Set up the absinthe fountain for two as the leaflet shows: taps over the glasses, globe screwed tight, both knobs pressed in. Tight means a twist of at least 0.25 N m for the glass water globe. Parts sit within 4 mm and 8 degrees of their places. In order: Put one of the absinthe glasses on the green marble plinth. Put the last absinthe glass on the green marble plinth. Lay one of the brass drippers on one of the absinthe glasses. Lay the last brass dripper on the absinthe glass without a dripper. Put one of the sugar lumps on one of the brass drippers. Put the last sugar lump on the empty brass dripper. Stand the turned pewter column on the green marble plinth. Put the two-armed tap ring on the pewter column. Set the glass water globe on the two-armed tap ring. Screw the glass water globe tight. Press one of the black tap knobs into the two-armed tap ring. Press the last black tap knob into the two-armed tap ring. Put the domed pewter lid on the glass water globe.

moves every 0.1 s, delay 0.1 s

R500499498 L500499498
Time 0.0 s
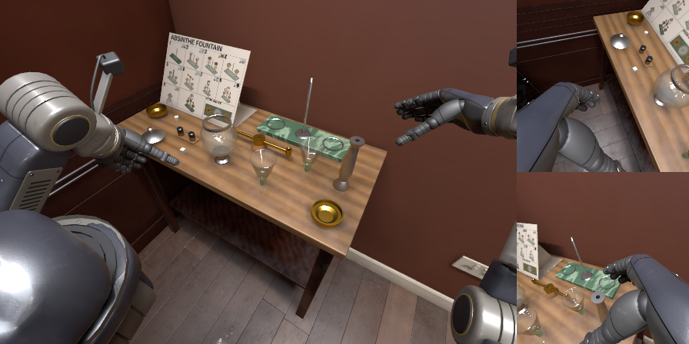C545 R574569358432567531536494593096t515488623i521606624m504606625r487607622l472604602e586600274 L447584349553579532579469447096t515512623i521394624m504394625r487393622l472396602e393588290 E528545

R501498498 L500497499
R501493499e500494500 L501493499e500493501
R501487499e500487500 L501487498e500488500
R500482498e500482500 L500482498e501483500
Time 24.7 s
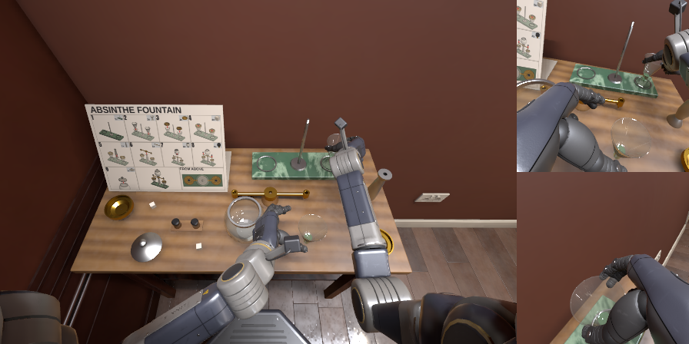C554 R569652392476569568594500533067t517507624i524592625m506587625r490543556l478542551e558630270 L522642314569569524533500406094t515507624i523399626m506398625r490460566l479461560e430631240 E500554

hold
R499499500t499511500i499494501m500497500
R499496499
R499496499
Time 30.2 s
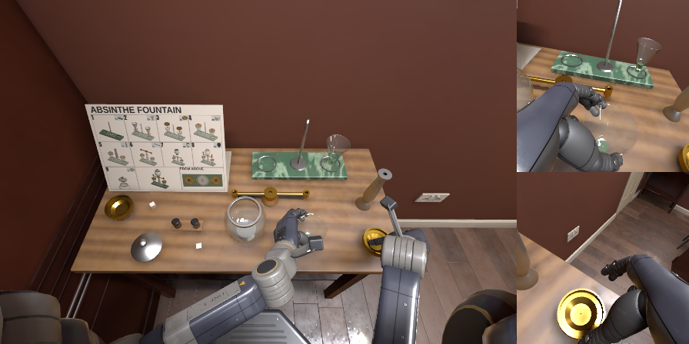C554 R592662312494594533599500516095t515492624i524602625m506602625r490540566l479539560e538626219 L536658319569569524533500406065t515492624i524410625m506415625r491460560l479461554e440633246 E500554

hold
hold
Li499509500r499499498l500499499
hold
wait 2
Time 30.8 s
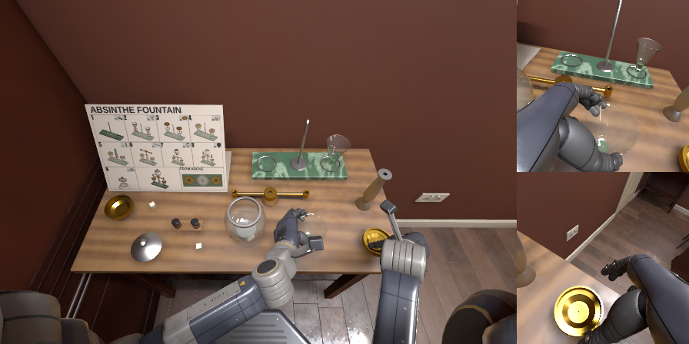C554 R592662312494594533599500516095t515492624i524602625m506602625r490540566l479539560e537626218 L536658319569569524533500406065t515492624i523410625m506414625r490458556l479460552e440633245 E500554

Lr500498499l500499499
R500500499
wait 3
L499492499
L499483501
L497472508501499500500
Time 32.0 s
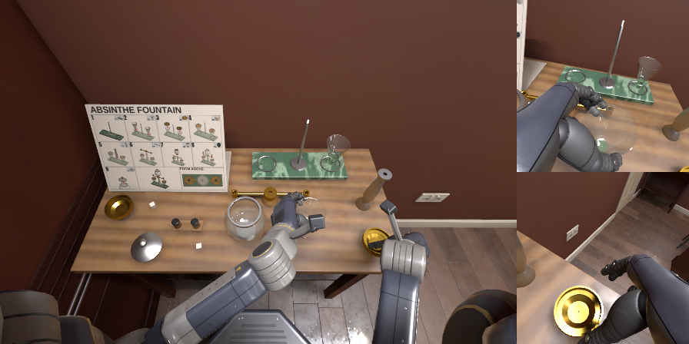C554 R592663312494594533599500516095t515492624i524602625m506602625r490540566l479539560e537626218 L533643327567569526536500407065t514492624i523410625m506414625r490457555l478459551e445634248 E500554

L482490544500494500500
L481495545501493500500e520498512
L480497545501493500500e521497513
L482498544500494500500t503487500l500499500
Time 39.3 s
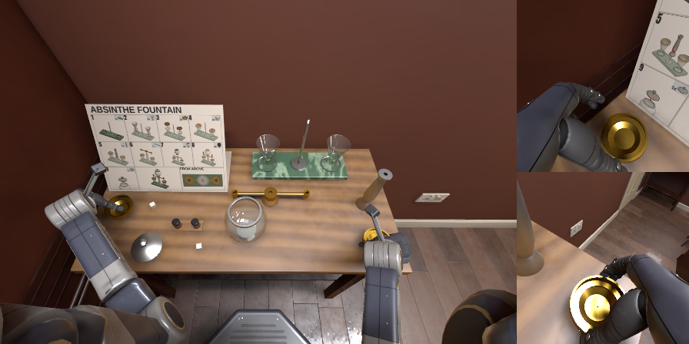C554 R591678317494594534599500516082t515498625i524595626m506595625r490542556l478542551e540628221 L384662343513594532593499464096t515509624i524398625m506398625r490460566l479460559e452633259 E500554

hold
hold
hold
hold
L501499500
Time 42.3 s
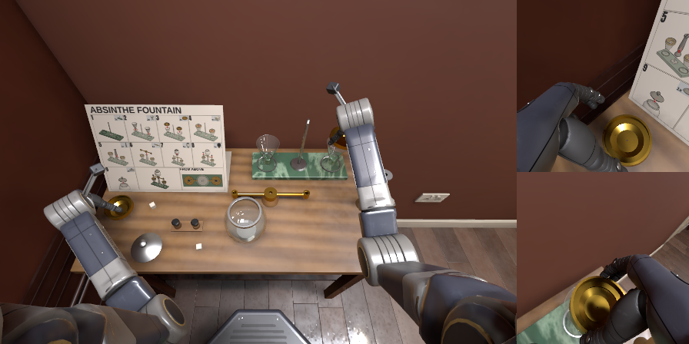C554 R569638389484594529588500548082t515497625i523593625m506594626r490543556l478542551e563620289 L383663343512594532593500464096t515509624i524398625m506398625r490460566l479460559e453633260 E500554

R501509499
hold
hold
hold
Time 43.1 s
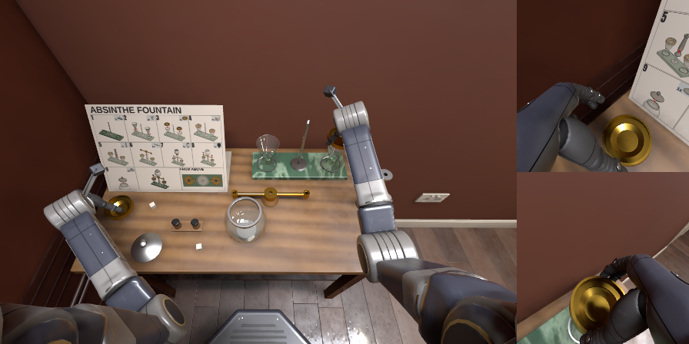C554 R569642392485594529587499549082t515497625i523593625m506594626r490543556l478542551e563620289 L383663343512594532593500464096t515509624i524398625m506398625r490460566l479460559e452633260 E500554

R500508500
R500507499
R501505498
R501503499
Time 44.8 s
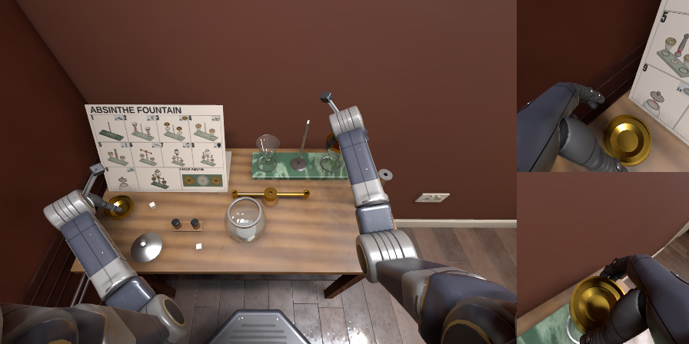C554 R569647393487595528587498549082t515497624i523593625m506594626r490543556l478542551e562620289 L383663343512594532593500464096t515509624i524398625m506398625r490460566l479460559e452633260 E500554

Rt500498500i500501500m500502500
Rt500498500i500503500m500503500
Rt500497500i500504500m500504500
Rt500494499i500509499m500509500r500499502l500499501
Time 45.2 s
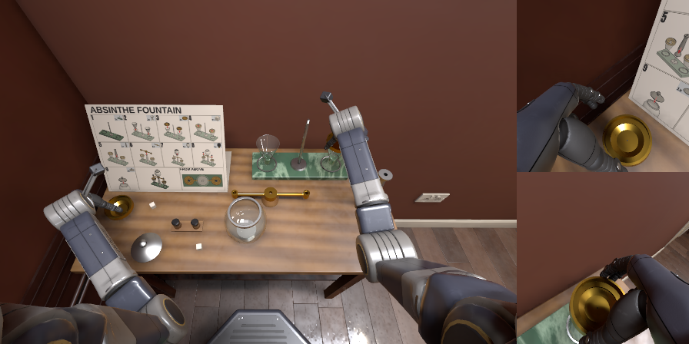C554 R569647393487595528587498549087t515494624i523596625m506596626r490543556l478542551e562620289 L383663343512594532593500464096t515509624i524398625m506398625r490460566l479460559e453633260 E500554

Rt500496499r500500504l500498505
Rr500499504l500499504
Rr500497504l501498504
Rr500498504l501499504
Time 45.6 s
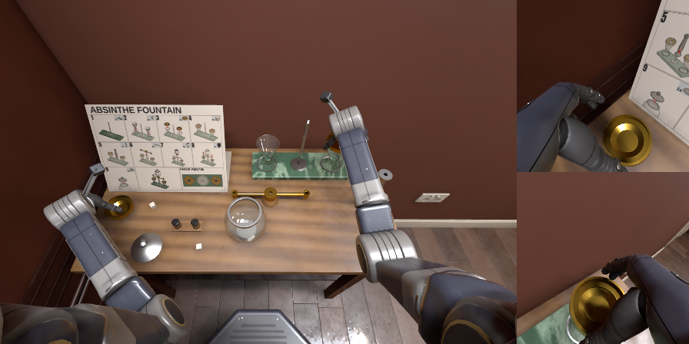C554 R569647393487595528587498549096t515490623i524604624m506605626r490542560l478540555e562620289 L383663343512594532593500464096t515509624i524398625m506398625r490460566l479460559e453633260 E500554

Rr500499505l501499504
hold
hold
hold
hold
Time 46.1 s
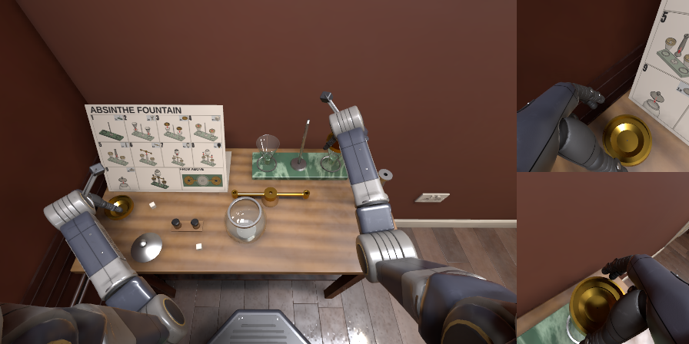C554 R569647393487595528587498549096t515490623i524604624m506605626r490540566l479539559e562620289 L383663343512594532593500464096t515509624i524398625m506398625r490460566l479460559e453633260 E500554

Rl500500501
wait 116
R501492497 L502506501t500504499i500497499m500495500
R501484493t500502501i500498501m500498500 L503513504
R495478484502498502500 L503519506i500497499
R486477474505497504500 L504523508m500499500
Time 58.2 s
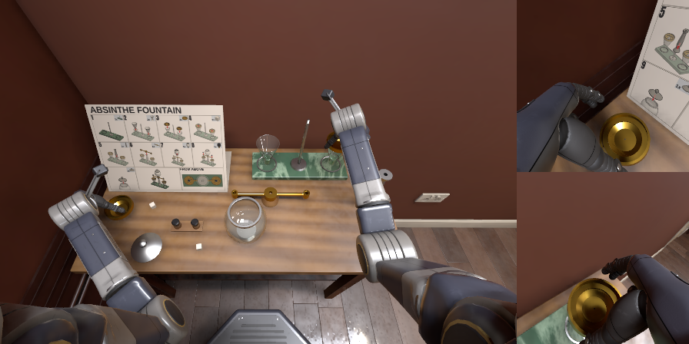C554 R570644391487595528587498549096t515490623i524604625m506604626r490540566l479539560e563620289 L383666344512594532593500464096t515511623i524396624m506394625r490460566l479460559e453633260 E500554

R476483465508497505500 L504522507
R468490460509496507500 L503518505
R465497458509495508500 L502513504
R465502459510495508500 L501508502t500496501i500508501m500504500
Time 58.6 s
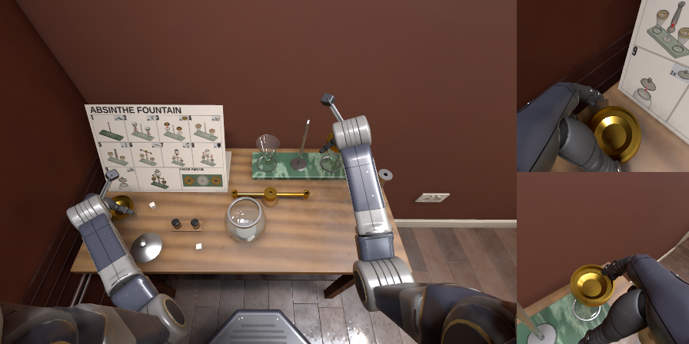C554 R559636378478590537585499553096t515492624i523602625m506603626r490540566l479539560e560628276 L385676347513594532593500464096t516512623i524394624m507393625r490460566l479460559e453632260 E500554

R465508460510495507500 L501503500t499488501i500516501m500512500
R466513460510495507500 L500500499t499487501m500512500
R467518461509495508500 L500499499500500501500t500488500i500502500m500512500
R469520463509495507500 L500499499t501497501i499501501m500498500
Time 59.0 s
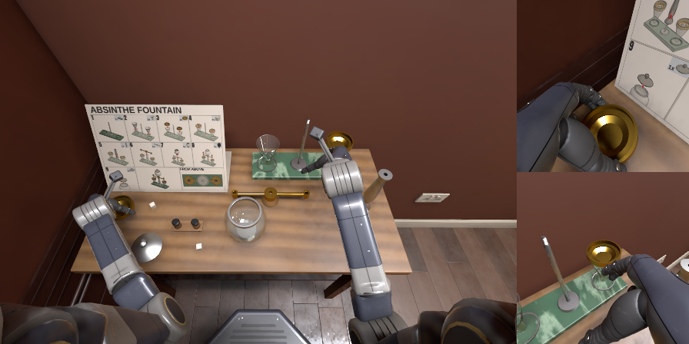C554 R543639361465581548581500559096t515492624i523602625m506603626r490540566l479539560e555634251 L385678348513594532593500464084t515504624i524406625m506404625r490460566l479460559e453632261 E500554

R475517470507496506500 Lt501493502i499506501m500500501r500500498l500500498
R482512478505498505500 Lt501488502i499511501m500504500r500500497
R491506489503499502500 Lt500487502i499509501l501500497
Lt500485501i499511501m500506500r500500497
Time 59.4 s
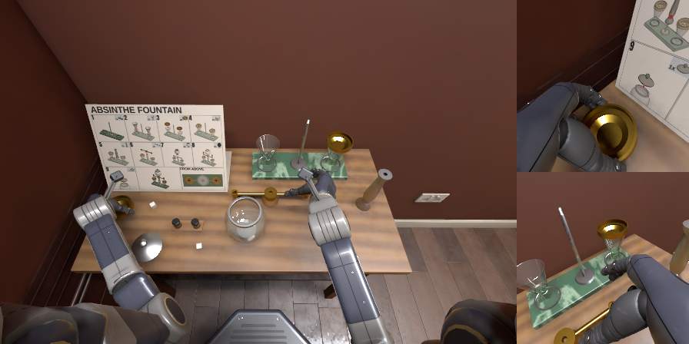C554 R532646348456571554577500563096t515492624i523602625m506603626r490540566l479539560e552632230 L385678349512594532593500464083t515502625i524405625m506404626r490460564l479460558e453632261 E500554

R501501499 Lr500500497l501499498
Lr500500497l500500498
Lr500500497l500500498
hold
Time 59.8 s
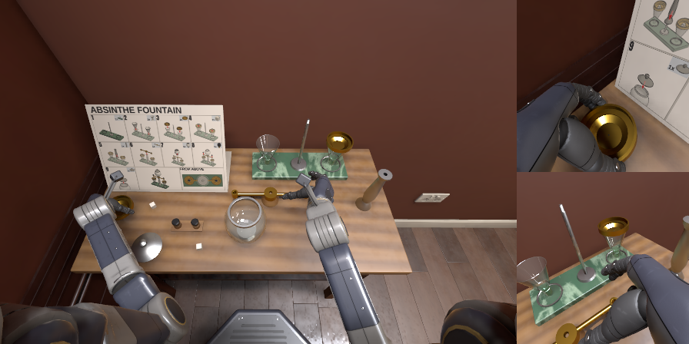C554 R531646348455571555577499564096t515492624i523602625m506603626r490540566l479539560e552631228 L385678349512594532593500464082t515502625i524406625m506405626r490460561l479460555e453632261 E500554

Lt501486501r500499497l500499498
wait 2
Lr499499499l500499498
hold
R501500500
Lr500499499
hold
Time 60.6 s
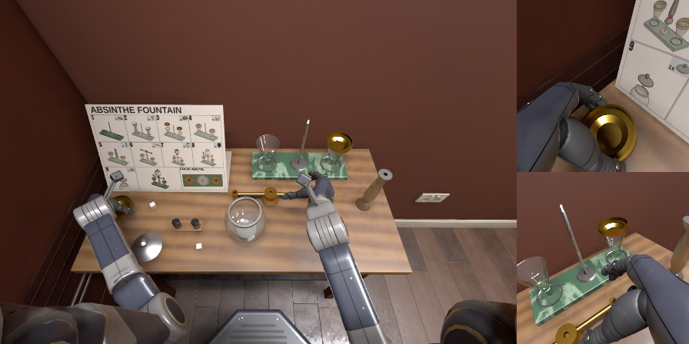C554 R531646348455571555577500564096t515492624i523602625m506603626r490540566l479539560e552631229 L385678349512594532593500464082t515502625i524406625m506405626r490459557l478458551e453632261 E500554

hold
Rm500498500
Rt500499500i498501500m499483498
Rt500498499i495503499m499457484
Rt500497499i493503499m500447461
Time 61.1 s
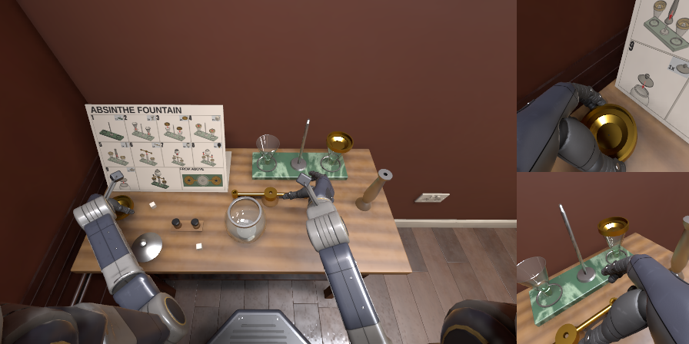C554 R531646348455571555577500564091t515491624i522603625m505591625r490540566l479539560e552631229 L385678349512594532593500464082t515502625i524406625m506405626r490458556l478458551e453632261 E500554

Rt500497499i494502498m501462455
Rm501484467
hold
Rm500499495
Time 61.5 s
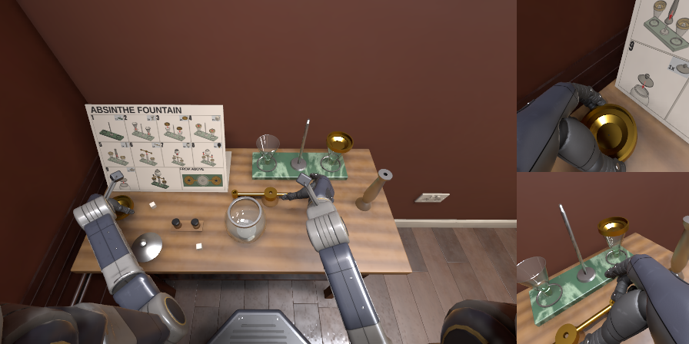C554 R531646348455571555577500564070t515488623i515602625m506544577r490540566l479539560e552631229 L385678349512594532593500464082t515502625i524406625m506405626r490458556l478458551e453632261 E500554

hold
hold
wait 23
Rt500507501i500498500 L500491499
Rt500516501i500490500 L503482500
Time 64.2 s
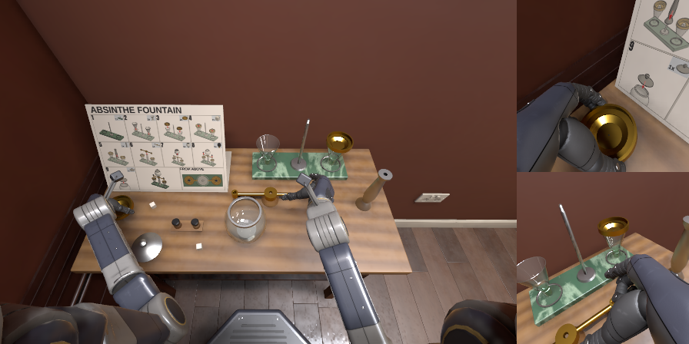C554 R531646348455571555577500564070t515488623i515601625m506543574r490540566l479539560e552631229 L385678348512594532593500464082t515502625i524406625m506405626r490458556l478458551e453632261 E500554

Rt500516501i500490500 L516475503501503500500
Rt500513500 L531472506500505500500
Rt500513500i500491499 L542474509500507500500
Rt500514500i500489500 L548478511500508500500
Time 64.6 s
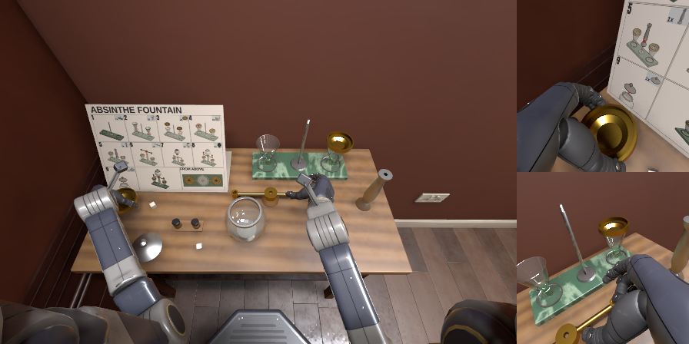C554 R531646348455571555577500564046t515506624i515590626m506543574r490540566l479539560e552631229 L394667351513594532592501460082t515502625i524406625m506405626r490458556l478458551e453633259 E500554

Rt500513500i500488500 L550480511500509500500
Rt500510500i500488500 L550480511500509500500
Rt500498500i500498500 L550480511500509499500
Rt500503499i500495499m500500499r500500499l500501499 L549480511500509499500
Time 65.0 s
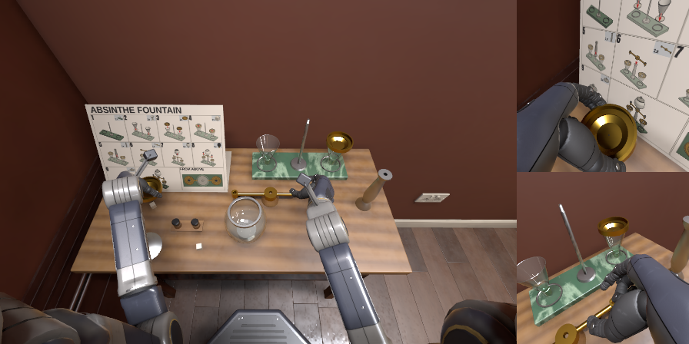C554 R531646348455571555577500564023t515521624i515575626m506543574r490540566l479539560e552631229 L416658356517594529585501448082t515502625i524406625m506405626r490458556l478458551e453633254 E500554

Rt500501500i499496500m500501500r500500501 L549480511500508500500
Rt500503500 L549480510500508500500
Rt500503500i500496500r500500501l500500501 L550480510500509500500
L549480511500509500500
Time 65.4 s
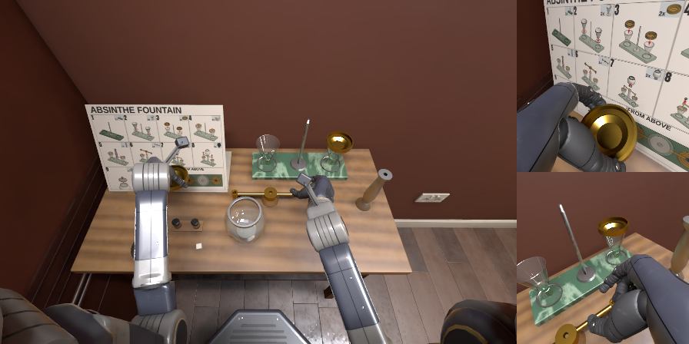C554 R531646348455571555577500564021t515521624i515572626m506544574r490540566l479539559e552631229 L438649360521594527578501438082t515502625i524406625m506405626r490458556l478458551e455633257 E500554

Rt500508499i501492498m500500498r500500498l500500499 L549481512500508499500
Rt500499500i500499500m501500500r500500499l501500500 L550483512500508499500e518495518
Rt500504499i500495499m500500499r500500499l501500499 L550485512500508500500
Rt500497501i499503501m500500501r500500501l500500501 L551486513500507500500
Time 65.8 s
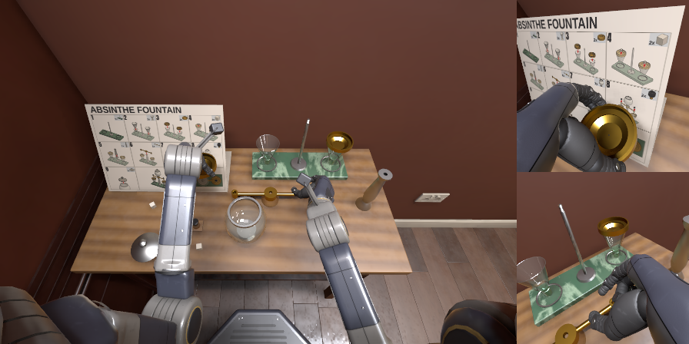C554 R531646348455571555577500564015t515525624i516567625m506544573r490540565l479539559e552631229 L461641366524594524569501428082t515502625i524406625m506405626r490458556l478458551e460631263 E500554

Rt500503500i500498500r499500500l500499500 L551489515500505500500
Rt500498501i500503501m500500501r500500501l500500501 L550492516500505500500
Ri500502500 L550494517500505499500
L549495519500505499500
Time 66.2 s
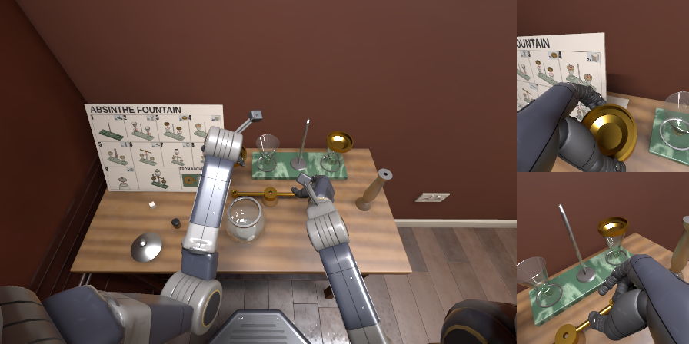C554 R531646348455571555577500564015t515526624i516568625m506543574r490540566l479539560e552631229 L484637373526594522563500422082t515502625i524406625m506405626r490458556l478458551e469627272 E500554

L547496524501506500500
L542497530501507500500
L532500535500508500500
L521504536500509499500
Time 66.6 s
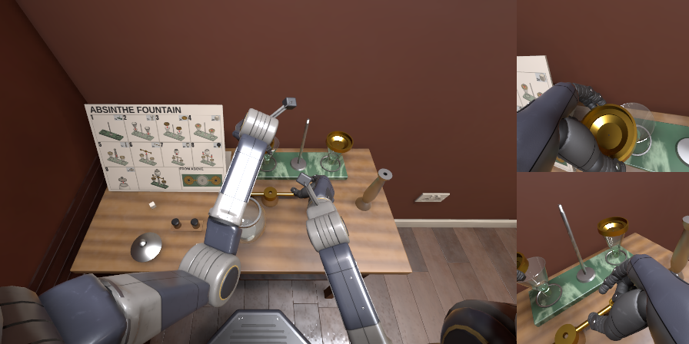C554 R531646348455571555577500564017t515524624i515569625m506544574r490540566l479539560e552631229 L504636385528594519555500417082t515502625i524406625m506405626r490458556l478458551e477619282 E500554

L509510524501506499500
L501512508
L498508499
L498502498
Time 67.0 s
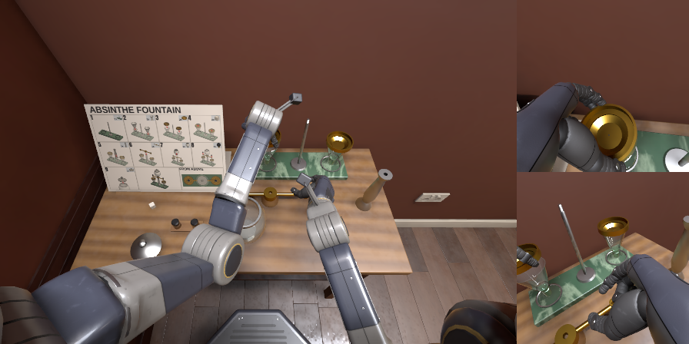C554 R531646347455571555577500564017t515524624i515569625m506544574r490540566l479539560e552631228 L508641393529594517549500413082t515502625i524406625m506405626r490458556l478458551e479613289 E500554

hold
hold
hold
hold
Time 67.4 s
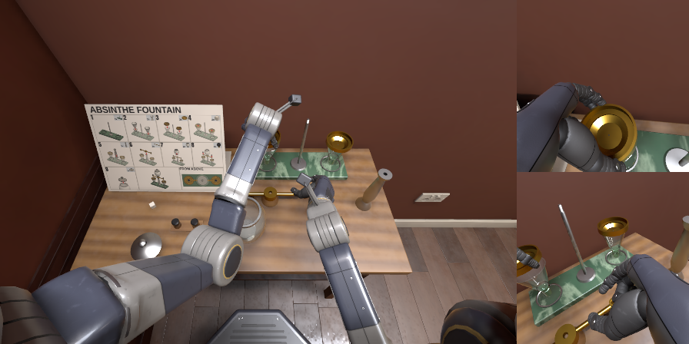C554 R531646348455571555577500564017t515524624i515569625m506544574r490540566l479539560e552631228 L508641393530594517549500413082t515502625i524406625m506405626r490458556l478458551e479613289 E500554

R499499499
R498499498 L498499498
hold
hold
hold
